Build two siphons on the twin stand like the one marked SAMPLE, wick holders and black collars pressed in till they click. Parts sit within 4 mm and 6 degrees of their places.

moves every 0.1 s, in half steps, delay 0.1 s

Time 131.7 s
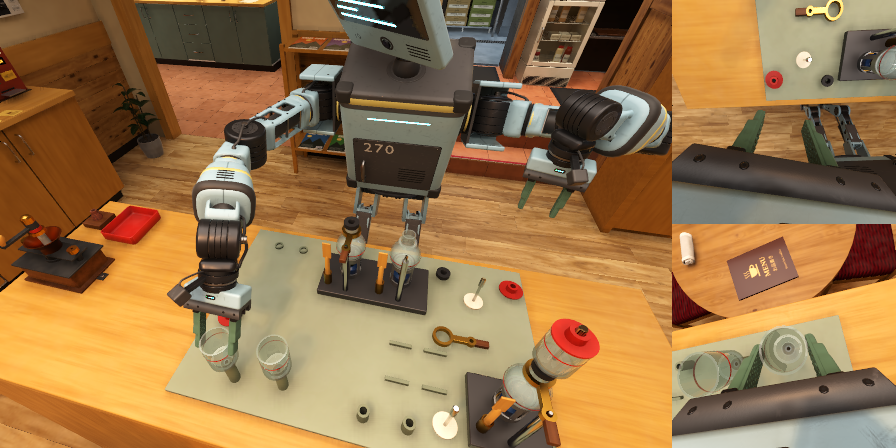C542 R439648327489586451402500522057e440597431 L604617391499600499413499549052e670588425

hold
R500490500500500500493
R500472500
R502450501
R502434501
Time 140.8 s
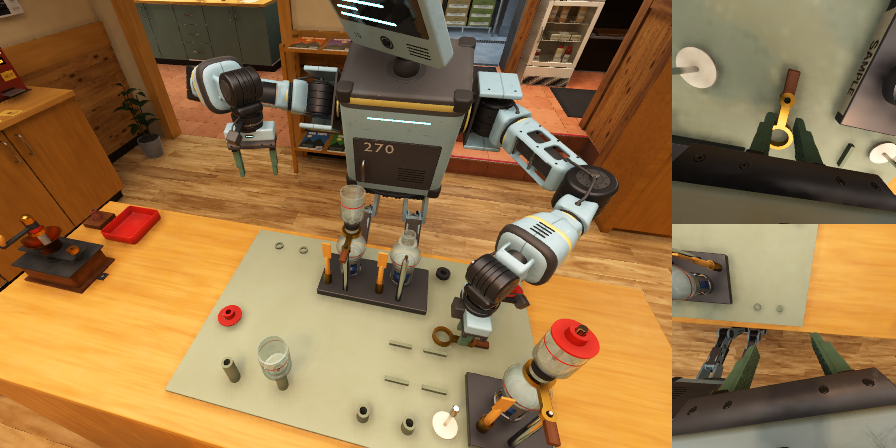C542 R446617430500600500400500491072e401582490 L566678350498600500476499403027e629608395

R500500500 L500520500
L500516500
L500510500
hold
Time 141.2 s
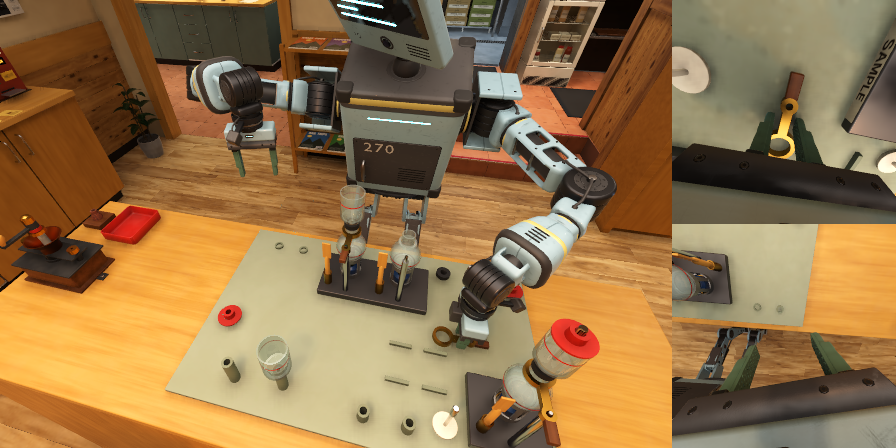C542 R446617430500600500400500491072e401582490 L567683350499600499476498403027e629609395

hold
L500500500500500500473
hold
hold
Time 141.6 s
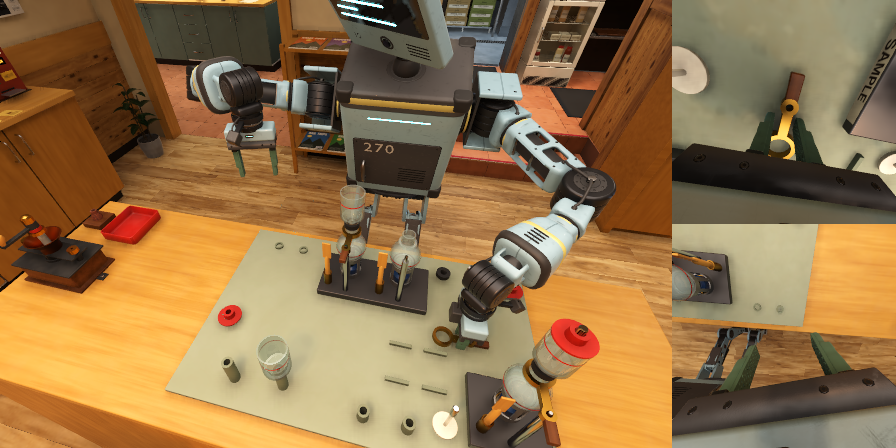C542 R446617430500600500400500491072e401582490 L567683350499600499476498403020e629610395

hold
L500496500
L500480500
L500458500500502500500
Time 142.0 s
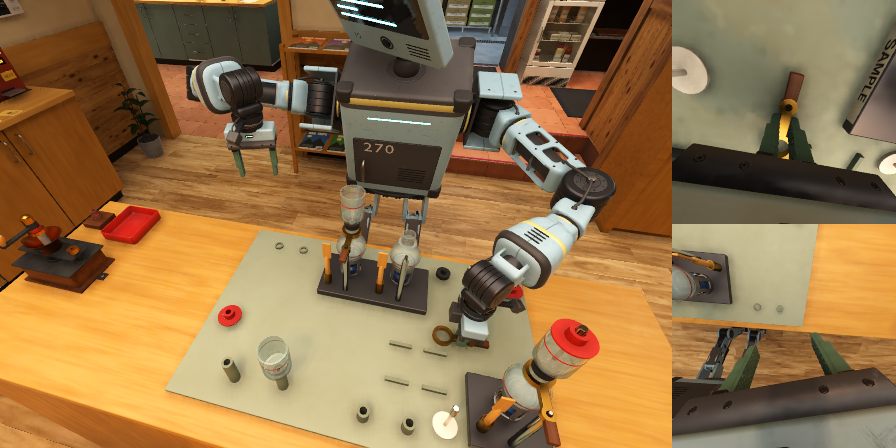C542 R446617430500600500400500491072e401582490 L567683350499600499476499403013e629610395

L500432500500510500500
L497414501500518500500
L493406505500528500500
L488408512501534498500
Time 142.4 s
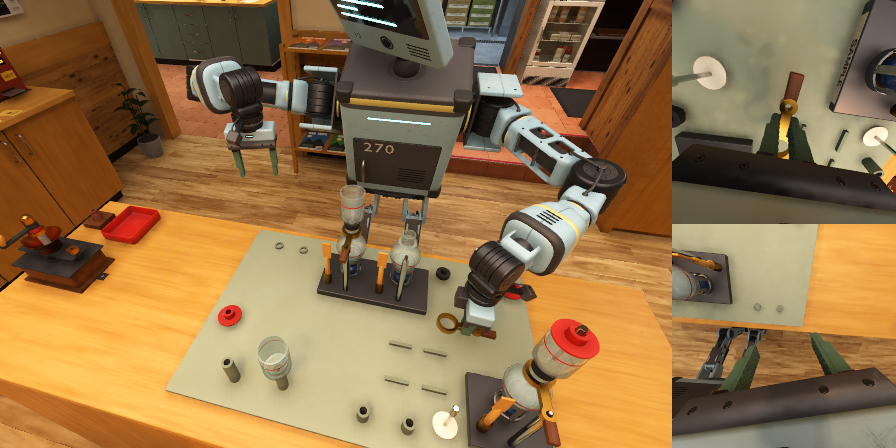C542 R446617430500600500400500491072e401582490 L567667350499600498467498406013e630604395

L483420516501536498500
L479430521500538500500
L477442524500538500500
L474450525503538499500
